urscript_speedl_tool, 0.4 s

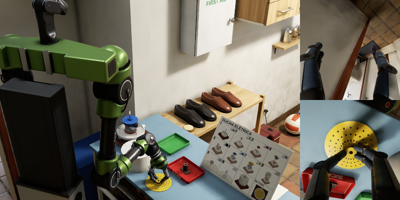R 23 1250 1377, 0 100 0, -90 0 44, 17, tips 0 -17 145, 12 18 146, -12 17 146. L -855 1017 1924, -21 88 43, -37 33 -87, 126, tips 0 75 145, 12 -74 147, -12 -74 147. Base. Camera 2129, -1 49 87, 100 2 0

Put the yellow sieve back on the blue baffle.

speedl(in_tool([0.001, 0.000, -0.009, 0.00, 0.00, 0.00]), a=5) # right
rq_move(250) # right
set_thumb([0.000, 0.000, 0.000]) # right
set_index([0.000, 0.000, 0.000]) # right
set_middle([0.000, 0.000, 0.000]) # right
speedl(in_tool([0.000, 0.000, 0.000, 0.00, 0.00, 0.00]), a=5) # left
rq_move(0) # left
set_thumb([0.000, 0.000, 0.000]) # left
set_index([0.000, 0.000, 0.000]) # left
set_middle([0.000, 0.000, 0.000]) # left
set_base([0.000, 0.000, 0.000])
